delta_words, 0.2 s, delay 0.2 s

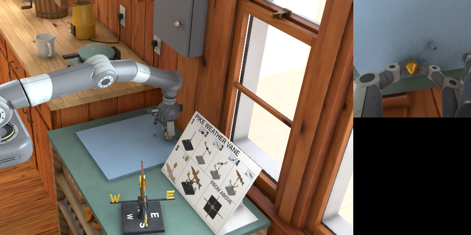R 35 1185 1719, 0 100 0, -27 0 96, 23, tips 0 -25 175, 30 106 170, 0 22 177, -30 106 171. Base. Camera 1979, 4 54 84, 100 -7 0

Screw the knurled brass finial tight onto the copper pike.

R left 1 up 33 near 4 close 15t500518493i500490506m500473489r500489506 B500500500
